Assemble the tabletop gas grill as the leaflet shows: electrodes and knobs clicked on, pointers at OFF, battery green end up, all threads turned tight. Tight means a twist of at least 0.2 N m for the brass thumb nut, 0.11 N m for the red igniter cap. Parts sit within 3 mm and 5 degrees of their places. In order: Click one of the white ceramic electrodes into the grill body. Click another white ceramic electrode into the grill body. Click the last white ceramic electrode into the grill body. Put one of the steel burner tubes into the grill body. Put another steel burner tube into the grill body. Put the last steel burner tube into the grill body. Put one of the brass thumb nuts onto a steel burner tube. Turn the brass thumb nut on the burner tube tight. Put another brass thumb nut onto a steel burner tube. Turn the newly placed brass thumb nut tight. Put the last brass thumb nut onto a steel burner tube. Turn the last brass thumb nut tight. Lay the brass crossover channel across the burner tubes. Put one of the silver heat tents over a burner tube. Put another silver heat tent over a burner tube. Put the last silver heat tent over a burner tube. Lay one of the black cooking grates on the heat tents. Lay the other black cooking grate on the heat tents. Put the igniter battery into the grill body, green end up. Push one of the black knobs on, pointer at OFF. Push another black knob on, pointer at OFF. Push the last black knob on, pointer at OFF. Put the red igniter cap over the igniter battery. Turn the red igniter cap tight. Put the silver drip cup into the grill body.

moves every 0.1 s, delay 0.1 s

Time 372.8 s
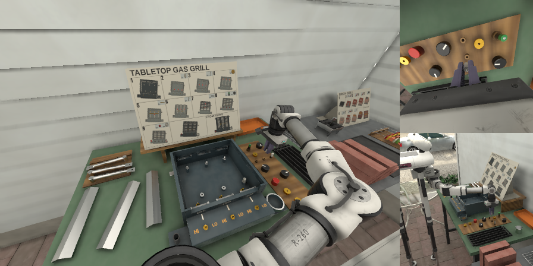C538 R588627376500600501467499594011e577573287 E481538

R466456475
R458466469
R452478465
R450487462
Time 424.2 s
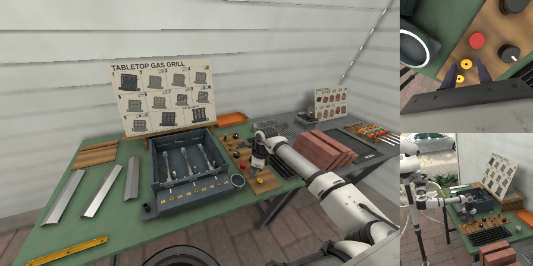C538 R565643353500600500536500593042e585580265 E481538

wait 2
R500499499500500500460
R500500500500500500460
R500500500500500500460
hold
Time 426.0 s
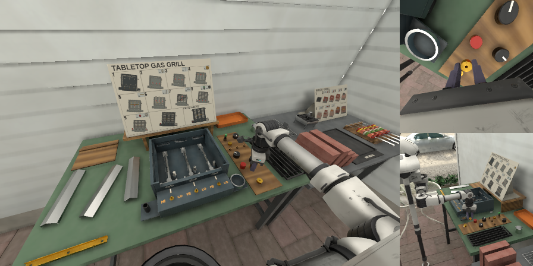C538 R562631355500600500525500597026e584574266 E481538

R462465523500454500500e489491533
R458472526499452500500e486492537
R456478527499452500500
R455483528500452500500
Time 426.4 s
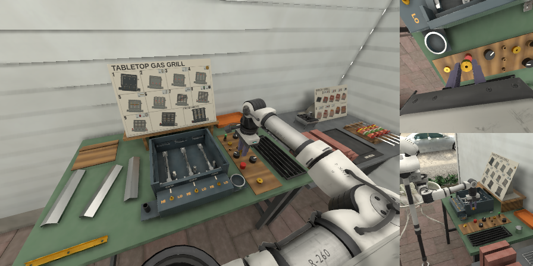C538 R547616363500600500463500593026e579568279 E481538

R454486528500452500500
R454489529500452500500
R453493529500452500500
R453497529500452500500
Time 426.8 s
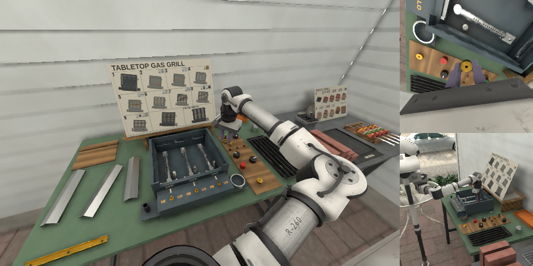C538 R528609375500600499412500548026e570566296 E481538

R452503529500452500500
R454511528500454500500
R462523523501463500500
R471531518501474500500
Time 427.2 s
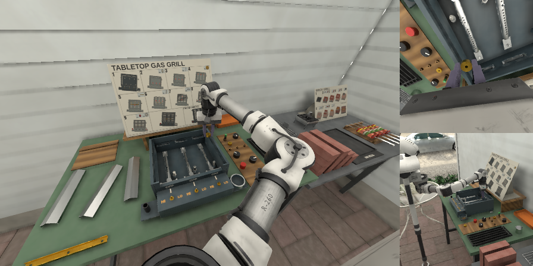C538 R508611387500600499402500481026e556568312 E481538

R484531510500485500500
R493526504500493500500
R499515501
hold
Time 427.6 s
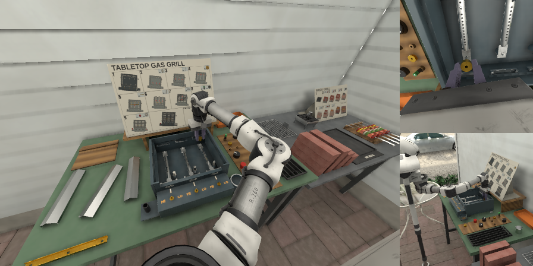C538 R500623391500600499410500456026e551574318 E481538

R500500500
hold
hold
R500504499
R500508498
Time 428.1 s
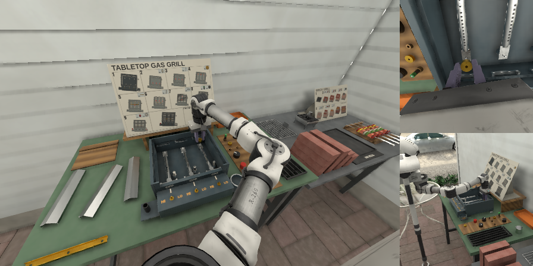C538 R499624392500600500410500456026e551575318 E481538

R501509499
R501507500
R500506500
R500505500
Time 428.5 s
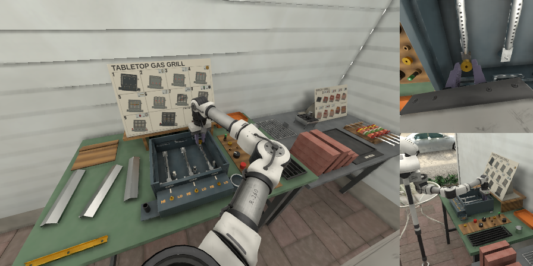C538 R500628391500600500410500456026e552576318 E481538

R500503500
hold
hold
hold
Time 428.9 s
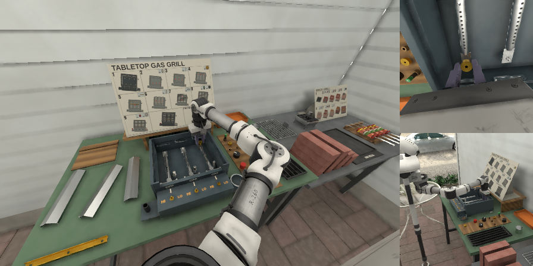C538 R500629391500600500410500456026e552577318 E481538

R500504500
R500508500500502501500
R500507500500513501500
R499503500500528500500
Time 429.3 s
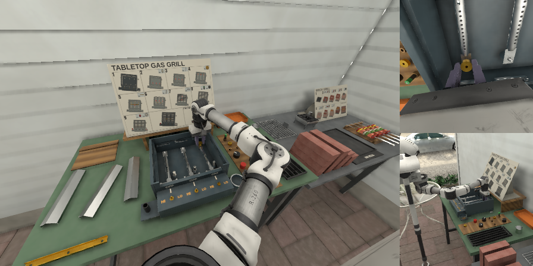C538 R500631391499600500409499459026e552578317 E481538

R499503500500544500500
R499503500500555500500
R499503500500560500500e500503500
R499503500500562500500
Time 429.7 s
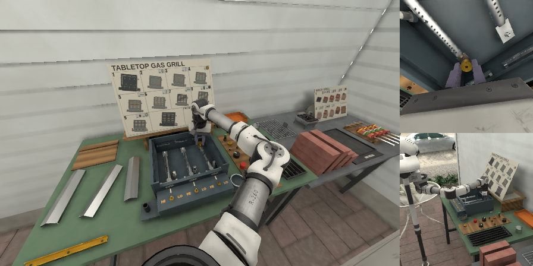C538 R500631391500600500403500523026e552577318 E481538

R499503500500562500500
R499503500500562500500
R499503500500562500500
R499503500500562500500
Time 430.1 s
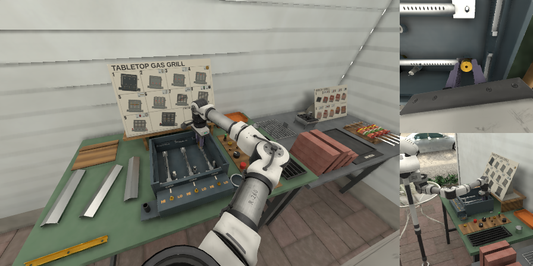C538 R499631391500600500456500590026e552578318 E481538

R499503500500562500500
R499503500500562500500
R499502500500562500500
R499502500500562500500
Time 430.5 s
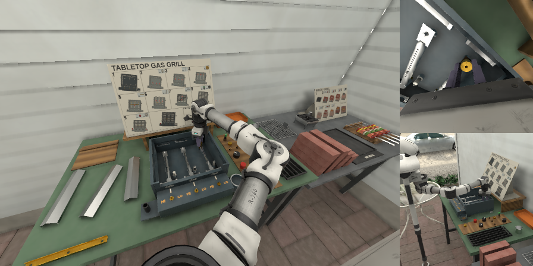C538 R499631392500600499542501591026e551576318 E481538

R499502500500562500500
R499502500500562500500e500501500
R499502500500562500500
R499502500500562500500
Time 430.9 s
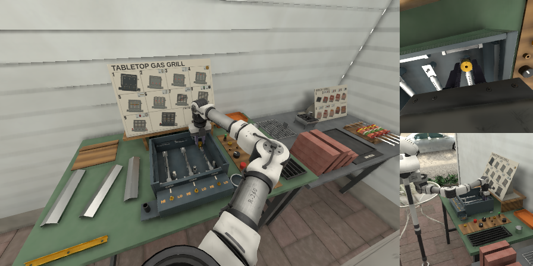C538 R500631392500600499597501525026e551576318 E481538

R499502500500562500500
R500502499500562500500
R499502499500562500500
R499502499500562499500e500501500
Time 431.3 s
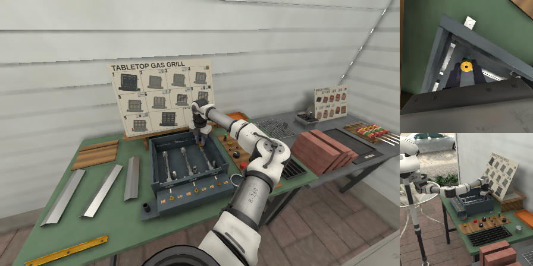C538 R500631392499600499580500440026e551575318 E481538

R499502499500562499500
R499502499500562500500
R499502499500562500500
R499502499500560500500
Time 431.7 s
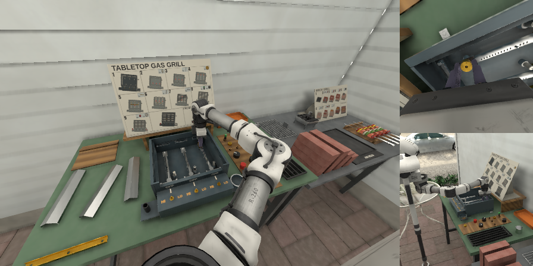C538 R500631392500600500504500400026e552574317 E481538

R499502499500551500500
R499502499500539500500
R499502500500522500500
hold
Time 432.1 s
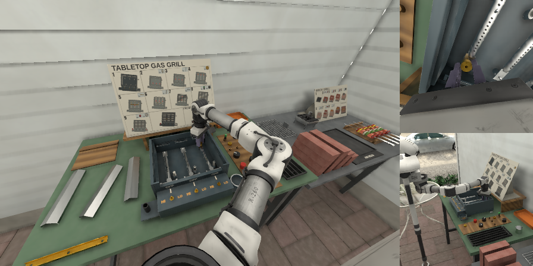C538 R500631391500600499442499418026e552573317 E481538

hold
hold
R499502500500500500510
hold
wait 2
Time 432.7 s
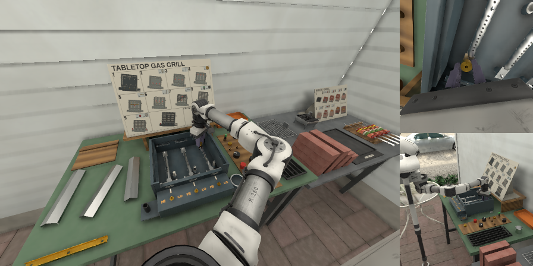C538 R500631391500600499440499420032e551572317 E481538

hold
hold
R500499500500495500500
R500498500500486500500
